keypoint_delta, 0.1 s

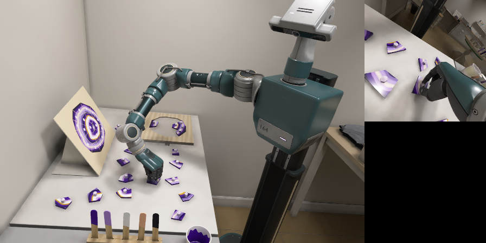R -49 690 792, 0 100 0, 97 0 -23, 1, tips 15 35 124, 16 59 125, 7 43 73, -10 40 64, -21 39 58. Base. Camera 1512, 5 47 88, 99 -10 0

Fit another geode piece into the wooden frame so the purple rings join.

R500500500500501500500501500t501510497i501490497m500500497r500500497l501500498 B500500500
